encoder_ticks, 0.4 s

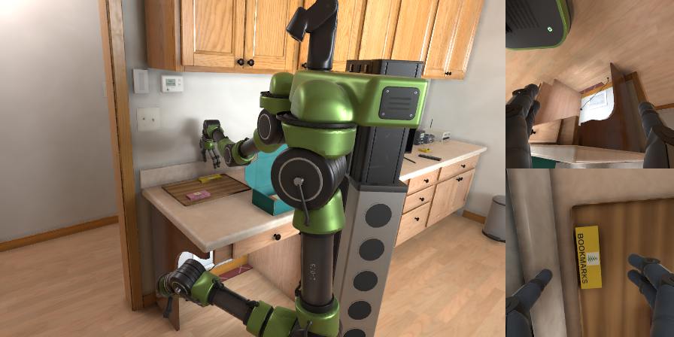R joints 66 54 51 1 -64 162, 359 -915 868, -15 -11 -98, -61 79 0, 100, tips 0 -59 145, 12 58 146, -12 58 146. L joints -29 -14 114 16 -50 -153, 380 -58 687, -10 -57 -82, 98 -18 0, 126, tips 0 75 145, 12 -74 147, -12 -74 147. Torso joints 482. Base. Camera 223 775 1413, -6 -95 -32, -100 4 5
2802,2667,2627,2060,1318,3890,100,0,-59,145,12,58,146,-12,58,146,1720,1885,3342,2230,1475,310,126,0,75,145,12,-74,147,-12,-74,147,482,0,0,2048

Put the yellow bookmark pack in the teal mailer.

2802,2663,2610,2056,1339,3896,77,0,-46,145,12,45,146,-12,45,146,1719,1885,3343,2228,1475,311,126,0,75,145,12,-74,147,-12,-74,147,482,0,0,2048
